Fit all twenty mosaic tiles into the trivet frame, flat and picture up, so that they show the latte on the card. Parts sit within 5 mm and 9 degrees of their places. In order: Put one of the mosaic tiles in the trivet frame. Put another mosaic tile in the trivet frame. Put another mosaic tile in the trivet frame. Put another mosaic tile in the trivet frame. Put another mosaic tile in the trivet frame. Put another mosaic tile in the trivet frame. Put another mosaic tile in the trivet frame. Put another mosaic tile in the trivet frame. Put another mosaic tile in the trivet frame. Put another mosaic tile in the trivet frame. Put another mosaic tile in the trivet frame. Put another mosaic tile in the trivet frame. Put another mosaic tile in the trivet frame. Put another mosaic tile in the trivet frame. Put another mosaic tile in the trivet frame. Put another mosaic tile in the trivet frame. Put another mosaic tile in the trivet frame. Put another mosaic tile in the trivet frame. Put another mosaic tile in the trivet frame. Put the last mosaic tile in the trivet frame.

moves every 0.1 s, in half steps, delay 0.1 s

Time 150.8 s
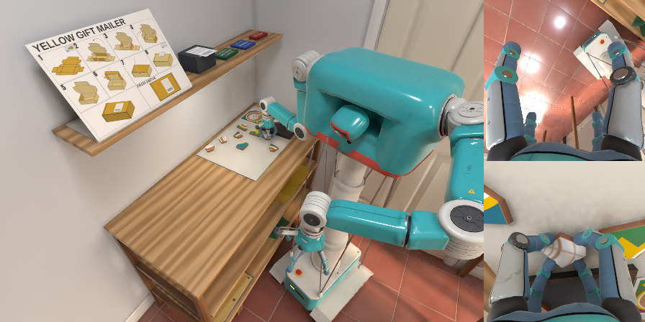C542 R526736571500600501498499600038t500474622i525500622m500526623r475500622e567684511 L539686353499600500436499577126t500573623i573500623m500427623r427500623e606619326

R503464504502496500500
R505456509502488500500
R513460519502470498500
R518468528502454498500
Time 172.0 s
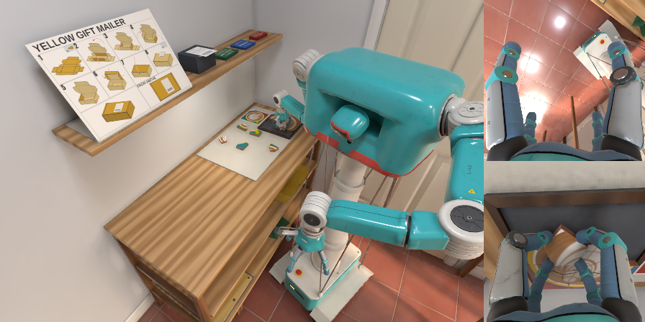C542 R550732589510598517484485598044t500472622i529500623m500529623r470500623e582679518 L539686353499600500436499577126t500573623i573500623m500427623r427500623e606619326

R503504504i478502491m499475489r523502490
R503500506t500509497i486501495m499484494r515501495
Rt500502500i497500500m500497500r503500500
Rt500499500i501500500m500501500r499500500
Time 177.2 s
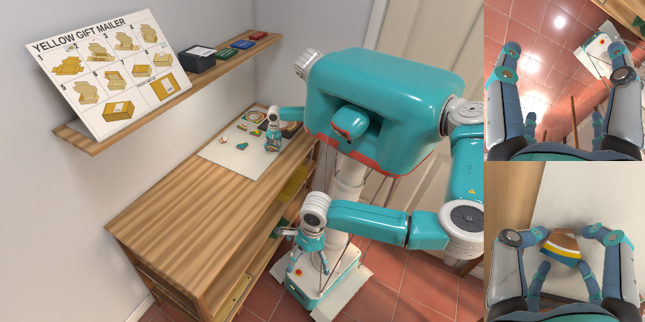C542 R531736545499600501444499583058t500464623i536500623m500535623r464500623e600669525 L539686353499600500436499577126t500573623i573500623m500427623r427500623e606619326

Rt500505500i494500500m500495500r505500500
Rt500502500i494500500m500495500r505500500
Rt500499500i494500500m500501500r505500500
Ri494500500m500501500r505500500
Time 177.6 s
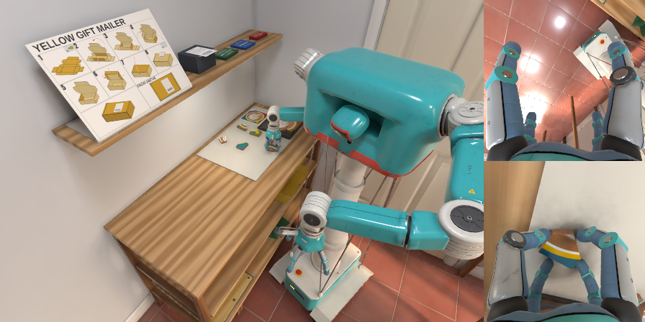C542 R531736545499600501444499583052t500467623i530500623m500532623r470500623e600669525 L539686353499600500436499577126t500573623i573500623m500427623r427500623e606619326

Ri494500500r505500500
Ri494500500r505500500
Rt500501500i498500499m500498500r501500500
Rt500507498i490500495m500489497r510500496
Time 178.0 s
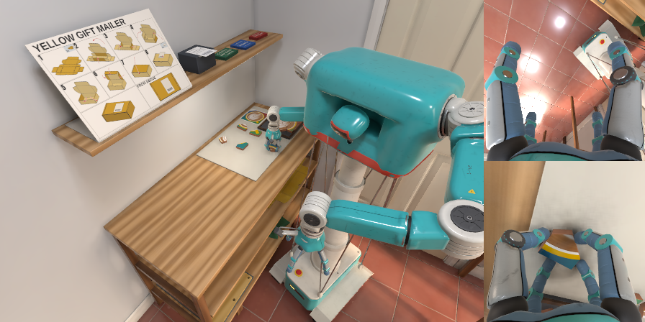C542 R531736545499600501444499583054t500466623i525500624m500533623r473500624e600669525 L539686353499600500436499577126t500573623i573500623m500427623r427500623e606619326

Rt500514496i481500491m500481494r519500492
Rt500517494i476500488m500477490r524500488
Ri477500489m500478491r523500489
Ri478500490m500479492
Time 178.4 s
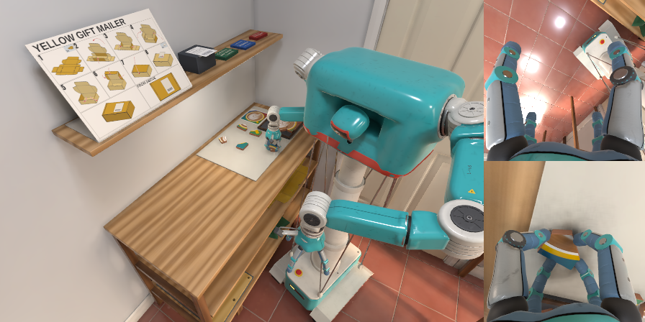C542 R531736545499600501444499583049t500468623i523500622m500530622r475500623e600669525 L539686353499600500436499577126t500573623i573500623m500427623r427500623e606619326

hold
R500496500
R500486502
R500476502
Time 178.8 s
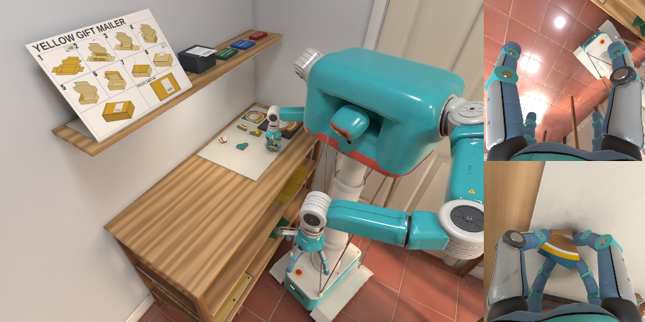C542 R531736545499600501444499583048t500468623i523500623m500530622r475500623e600669525 L539686353499600500436499577126t500573623i573500623m500427623r427500623e606619326

R501464508500494500500
R500456518500486498500
R499458540502470498500
R500470563503452496500
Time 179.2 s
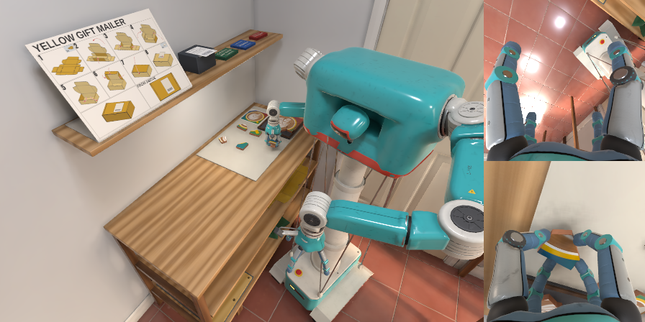C542 R531729547500600501438499578048t500468623i523500623m500530622r475500623e601668528 L539686353499600500436499577126t500573623i573500623m500427623r427500623e606619326

R501484583503436496500
R498494595503424494500
R500498603505420491500
R500498603505418489500
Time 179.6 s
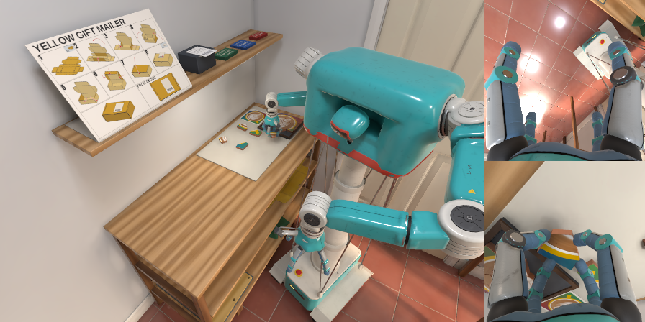C542 R531726566503600505408500539048t500468623i523500623m500530622r475500623e600659546 L539686353499600500436499577126t500573623i573500623m500427623r427500623e606619326

R500498603503418490500
R500498603503418490500i479499490r522499490
R502500603502418488500i479499490r522499490
R501502601500420486500i479499490r522499490e458460548
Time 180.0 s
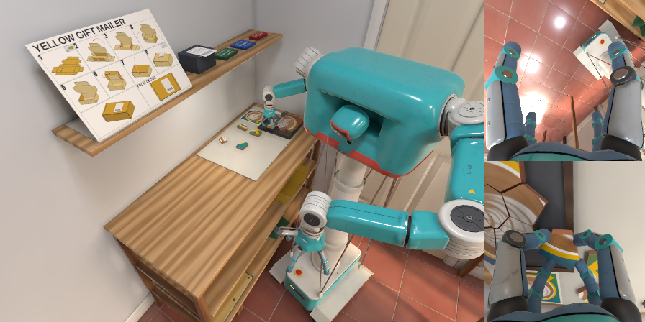C542 R531726588506599511402508480048t500468623i523500623m500530622r475500623e593647563 L539686353499600500436499577126t500573623i573500623m500427623r427500623e606619326

R500506593500428486500i479499490r522499490
R498508579500438488500t500517494i479498490r522498490
R499506555499454492500i479498490m499480493r522498490
R500504532499472494500i479498490r522498490
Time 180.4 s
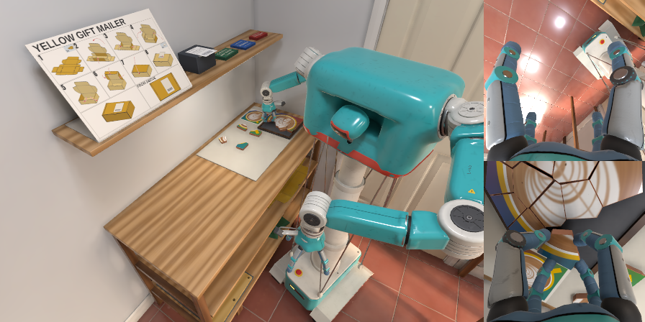C542 R530728607509598515425517436048t500468623i523500623m500530622r475500623e584640572 L539686353499600500436499577126t500573623i573500623m500427623r427500623e606619326

R502500514500488498500i479498490r522498489
R501498504i479498490m499480492r522498489
R502498500502500500500i479498490m499480492r522498490
Ri479498490m499480492r522498490
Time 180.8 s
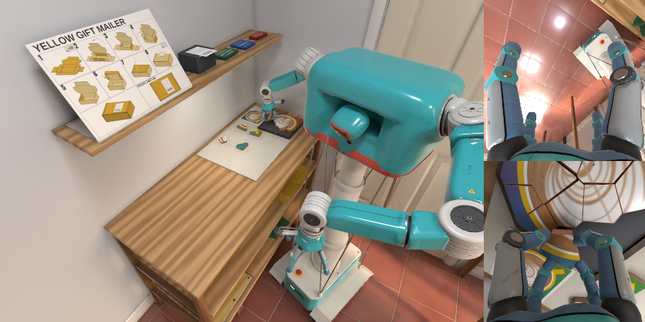C542 R530728610509598515431517429048t500468623i523500623m500530622r475500623e581639573 L539686353499600500436499577126t500573623i573500623m500427623r427500623e606619326

R500498500500500500500i479498490m499480492r522498490
R500498500i479498490m499480492r522498490
Ri479498490m499480492r522498490
R499498494498498500500i479498490m499480492r522498490
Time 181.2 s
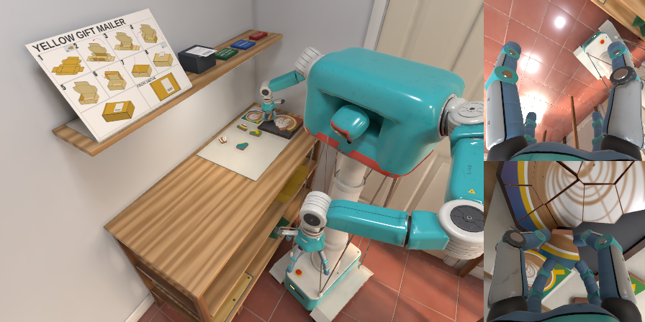C542 R530728609510598515431518430048t500468623i523500623m500530622r475500623e581639573 L539686353499600500436499577126t500573623i573500623m500427623r427500623e606619326

R497498490498496500500i479498491m499480493r522498490
R499502492i479498491m499480493r522498490
R500506498i479498490m499480492r522498490
R500508500i479497490m499480492r522497490
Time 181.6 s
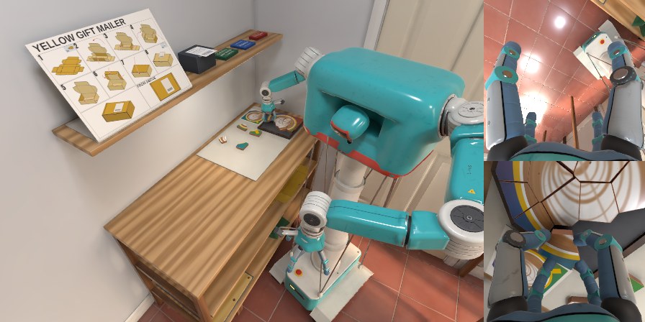C542 R530729608509598515433517428049t500468623i523500623m500530622r475500623e581639573 L539686353499600500436499577126t500573623i573500623m500427623r427500623e606619326

R500510500i479497490m499480492r522497490
R500510500i479497490m499480492r522497490
R500510500i479497490m499480493r522497490
R502508500i479497490m499480493r522497490
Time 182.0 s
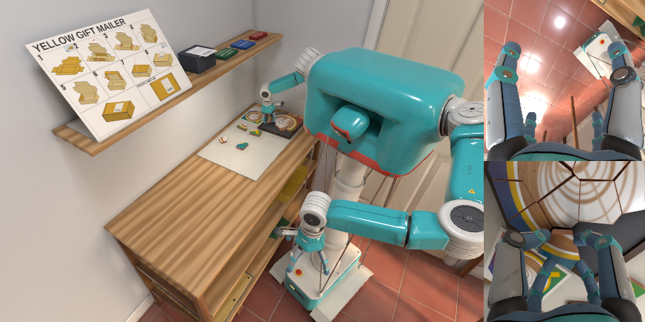C542 R530731608509598515433517428048t500468623i523500623m500530622r475500623e580641572 L539686353499600500436499577126t500573623i573500623m500427623r427500623e606619326

R502508500i479497490m499480493r522497490
R501504504i479497490m499480492r522497490
R501500506t500512496i485498494m499485495r516498494
Rt500504499i495499499m500496499r505499499
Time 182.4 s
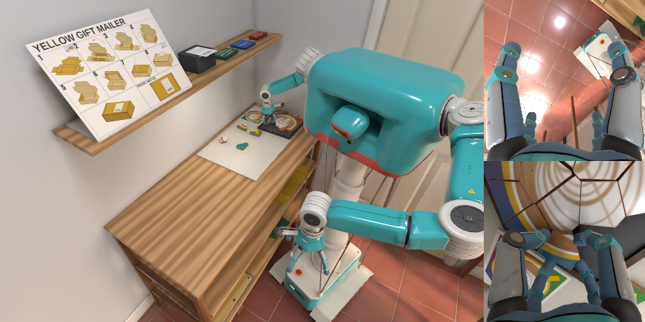C542 R530733608509598515433517428049t500468623i523500623m500530622r475500623e580642572 L539686353499600500436499577126t500573623i573500623m500427623r427500623e606619326

Rt500499500i501500500m500501500r499500500
Rt500498500i502500500m500502500r498500500
Rt500497500i503500500m500503500r497500500
Rt500496500i505500500m500504500r495500500
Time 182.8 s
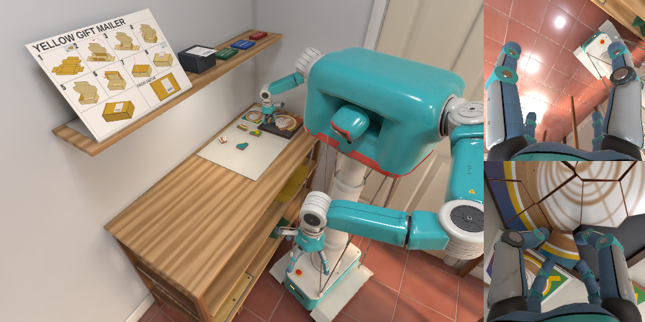C542 R530733609509598515433517428053t500465623i526500623m500532623r472500623e580642572 L539686353499600500436499577126t500573623i573500623m500427623r427500623e606619326

Rt500495500i511500500m500505500r491500500
Rt500498500
Rt500501500
Rt500501500
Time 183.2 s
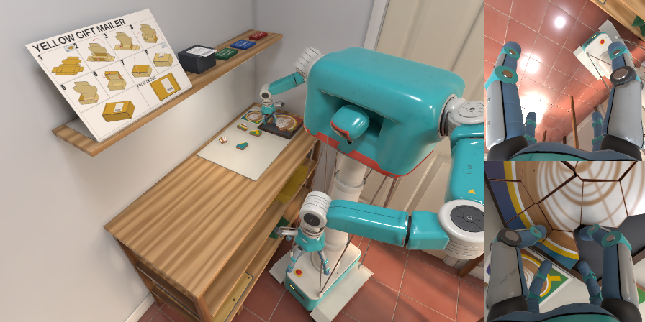C542 R530733609509598515433517428062t500461623i535500623m500537623r464500623e580642572 L539686353499600500436499577126t500573623i573500623m500427623r427500623e606619326

hold
hold
R500490500
R500482500
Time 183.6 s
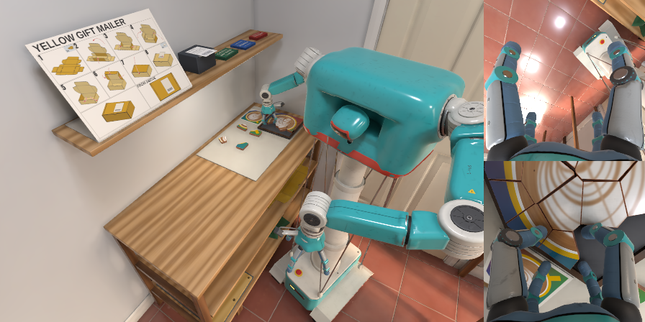C542 R530733609509598515433517428062t500462623i537500623m500537623r463500623e580642572 L539686353499600500436499577126t500573623i573500623m500427623r427500623e606619326

R494472497500502502500
R483468490498504502500i499500500r501500500
R459472477498506502500t500505499i492500498m500494499r507500498
R432478463497510504500t500502500i499500500m500498501r501500500
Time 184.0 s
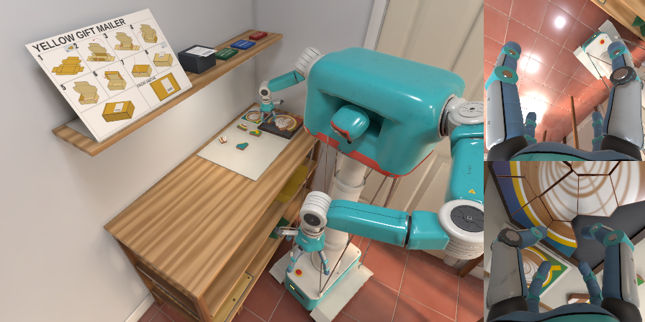C542 R527727607509599514431516429061t500463623i537500623m500537623r463500623e581639573 L539686353499600500436499577126t500573623i573500623m500427623r427500623e606619326

R408486448497514504500t500506499i491500498m500492499r509500498
R395494439495516505500t500499501i503500501m500501501r498500501
R389498436495518507500
R389500436493518507500
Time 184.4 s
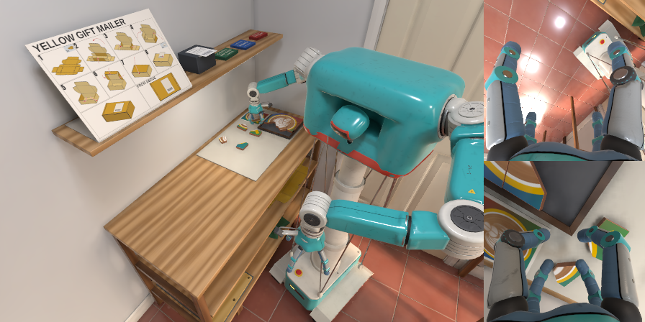C542 R510725597506599511425512435052t500467623i531500622m500532623r469500622e570643574 L539686353499600500436499577126t500573623i573500623m500427623r427500623e606619326

R389498436493518507500t500499500i502500500m500502500e418540477
R389498436493518507500
R389504436495518507500
R389512436495516505500
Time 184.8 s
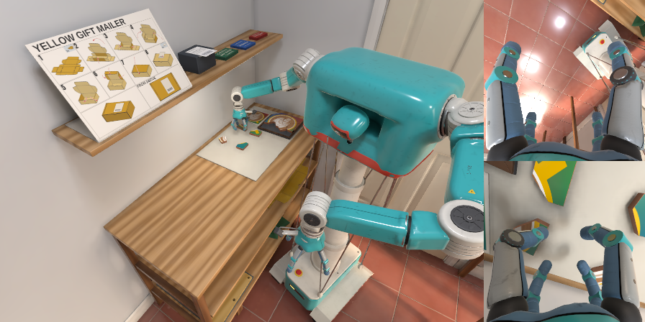C542 R483726581502600504415504447058t500464623i536500623m500535623r465500623e553651569 L539686353499600500436499577126t500573623i573500623m500427623r427500623e606619326

R400520443495516505500
R415524451495514505500
R441522465496510503500
R465514478
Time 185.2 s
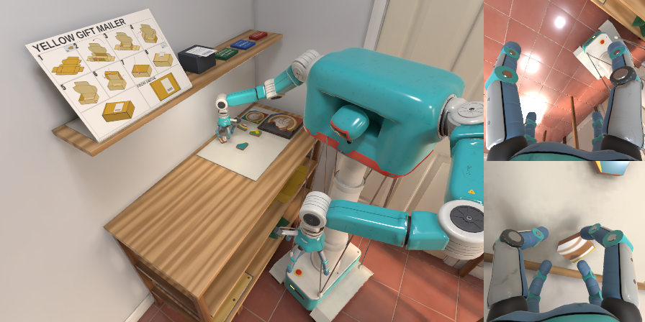C542 R462731569499600500410499457058t500464623i536500623m500536623r465500623e533656559 L539686353499600500436499577126t500573623i573500623m500427623r427500623e606619326

R487506492498502502500
R498502498
hold
hold
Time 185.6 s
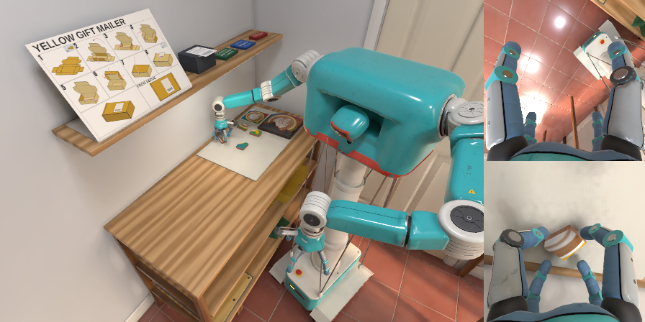C542 R459732567499600499409498459058t500464623i536500623m500536623r465500623e528657556 L539686353499600500436499577126t500573623i573500623m500427623r427500623e606619326

R502506500
R502514500502500500500
R502516500
R500512500t500504500i496500500m500496500r505500500
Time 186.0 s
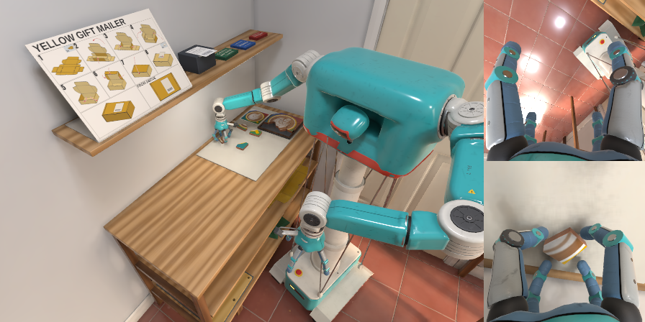C542 R459735567499600500409499459058t500464623i536500623m500536623r465500623e528658555 L539686353499600500436499577126t500573623i573500623m500427623r427500623e606619326

R500506500t500505500i495500500m500495500
Rt500505500i495500500m500495500r505500500
Rt500505500i495500500m500495500r505500500
Rt500505500i495500500m500495500r505500500
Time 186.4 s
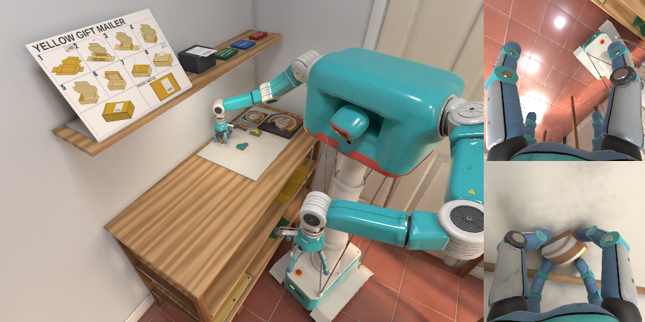C542 R459736567499600500409499459049t500469623i532500623m500531623r469500623e527658554 L539686353499600500436499577126t500573623i573500623m500427623r427500623e606619326

Rt500505500i495500500m500495500r506500500
Rt500505500i500500499m500495500r500500499
Rt500505500i500500499m500495500r500500499
Rt500502499i497500499m500498499r504500499
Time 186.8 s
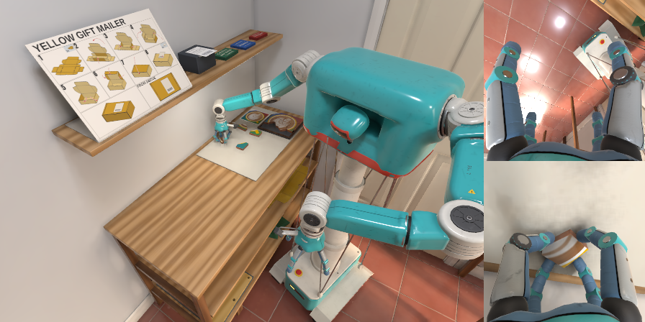C542 R459736567499600500409499459039t500474624i530500623m500526623r471500624e527658554 L539686353499600500436499577126t500573623i573500623m500427623r427500623e606619326

Rt500507497i487500497m500490496r514500496
Rt500513494i479500493m500481492r522500492
Rt500517493i475500490m500477489r526500489
Rt500516493
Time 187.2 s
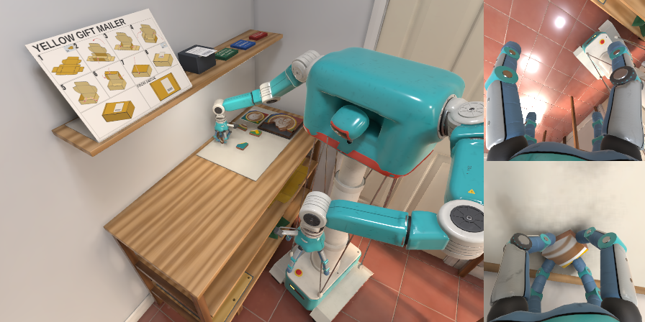C542 R459736567499600500409499459036t500476623i528500623m500525623r472500623e527658554 L539686353499600500436499577126t500573623i573500623m500427623r427500623e606619326

R502488502
R502474502
R509462505
R519456510500502498500
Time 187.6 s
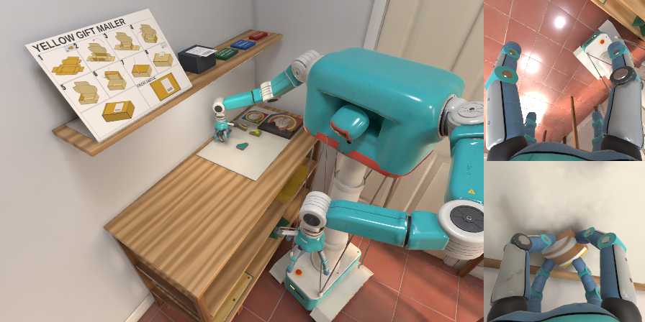C542 R460733567499600500409499459035t500476623i528500623m500525623r472500623e528658555 L539686353499600500436499577126t500573623i573500623m500427623r427500623e606619326

R545460520502504498500
R570468529504504497500
R598482539506506497500
R613492548505508495500
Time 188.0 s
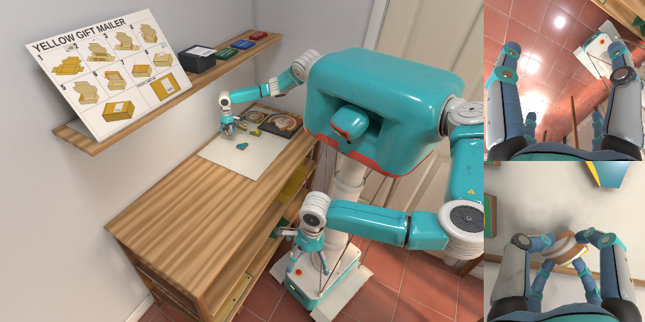C542 R471726572500600502408501461035t500476623i528500623m500525623r472500623e538655563 L539686353499600500436499577126t500573623i573500623m500427623r427500623e606619326

R620498553507508495500
R620500551507508495500
R620498551507510495500e600482509
R620498551507510495500
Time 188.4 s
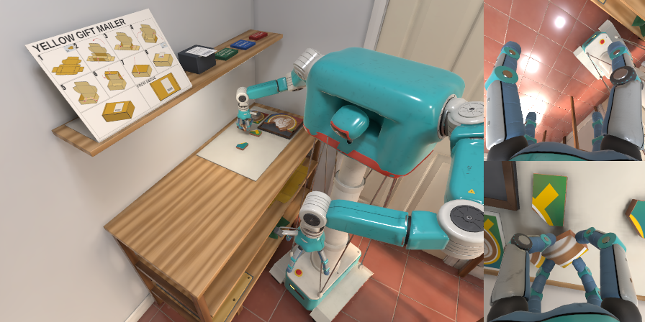C542 R497726583504600508406507467035t500476623i528500623m500525623r472500623e560651569 L539686353499600500436499577126t500573623i573500623m500427623r427500623e606619326

R620502551507508495500
R618504551508508497500
R607506544508506497500
R592510538506506497500
